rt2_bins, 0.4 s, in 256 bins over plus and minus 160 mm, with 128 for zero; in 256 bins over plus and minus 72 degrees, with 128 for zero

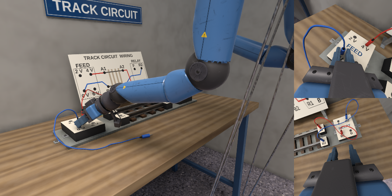R 454 -267 209, 64 -9 -77, -13 -99 0, 38. L 580 355 74, 72 41 -56, 49 -87 0, 19. Base. Camera -102 607 342, 72 -65 -26, -68 -74 -4

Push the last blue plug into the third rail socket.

0 128 128 128 128 128 128 151 128 128 128 128 128 128 152 128 128 128
